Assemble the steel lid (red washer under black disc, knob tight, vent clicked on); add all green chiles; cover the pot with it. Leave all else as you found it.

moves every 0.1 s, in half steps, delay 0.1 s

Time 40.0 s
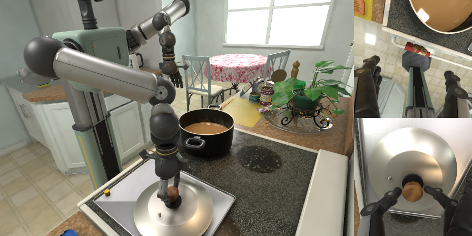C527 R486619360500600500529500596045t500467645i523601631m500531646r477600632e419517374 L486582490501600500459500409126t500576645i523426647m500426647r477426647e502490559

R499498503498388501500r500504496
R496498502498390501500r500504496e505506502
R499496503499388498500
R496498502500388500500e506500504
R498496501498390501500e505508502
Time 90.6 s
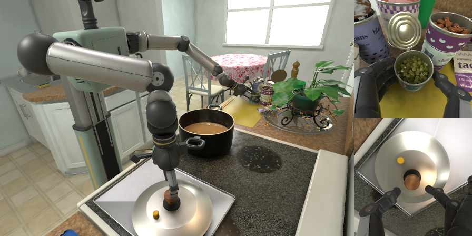C527 R486610358500600500472500596049t500466645i523602629m500533647r477601631e416516373 L617629565584555503504500400070t500546645i523458647m500458647r477458647e502542594

Lt500496500i500505500m500505500r500505500
Lt500495500i500505500m500500499r500505500
Lt500495500i500505500m500499500r500505500
Lt500501500i500501500r500505500
Lt500501500r500501500
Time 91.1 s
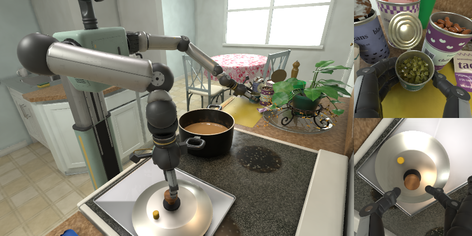C527 R486610358500600500472500596049t500466645i523602629m500533647r477601631e416516373 L617629565584555503504500400065t500543645i523463647m500460647r477464647e502542594

Lt500496500i500502500m500503500r500502500
Lt500491499i500504499m500505499r500503499
Lt500488499i500506499m500506499r500505499
hold
Lt500489499i500506499m500505500r500506499
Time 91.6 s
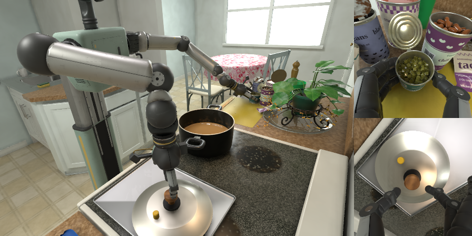C527 R486610358500600500472500596049t500466645i523602629m500533647r477601631e416516373 L617629565584555503504500400062t500542645i523464647m500462646r477465647e502542594

hold
hold
hold
hold
L496496502
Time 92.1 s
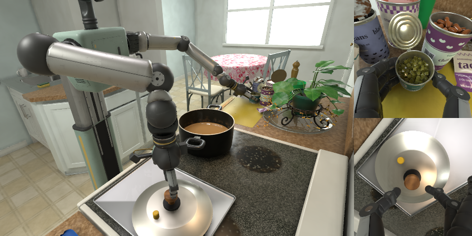C527 R486610358500600500472500596049t500466645i523602629m500533647r477601631e416516373 L617629565584555503504500400062t500542645i523464647m500462647r477466647e502542594

hold
hold
hold
L482464499
L462432499
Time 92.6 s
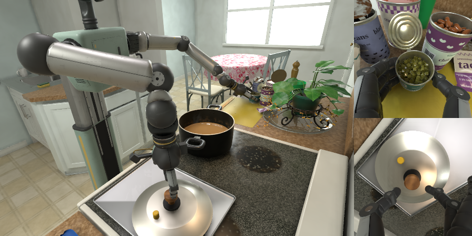C527 R486610358500600500472500596049t500466645i523602629m500533647r477601631e416516373 L616628565583555503504500400062t500542645i523464647m500462647r477466647e502541595

L443412499
L429406497
L423404490
L423416479500502500500
L424436451500508500500e475476528
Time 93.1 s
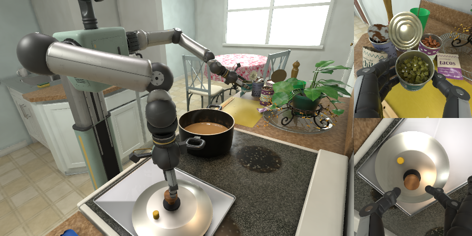C527 R486610358500600500472500596049t500466645i523602629m500533647r477601631e416516373 L599605564584555503504500400062t500542645i523464647m500462647r477466647e492531612

L427458423500512500500
L432470405502512499500
L435480402500512500500
L433482398500514500500
L436482404500514500500
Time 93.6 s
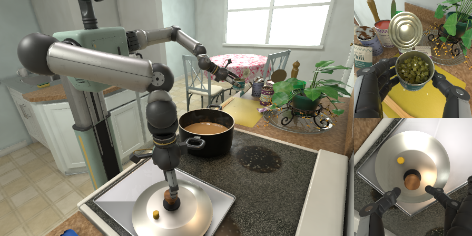C527 R486610358500600500472500596049t500466645i523602629m500533647r477601631e416516373 L581596542584554494493500400062t500542645i523464647m500462647r477466647e490527614

L432480401500516500500
L435480402500514500500e540482443
L435480402500514500500e545482434
L437480403500514500500e545486428
L435482402501514502500e543486415
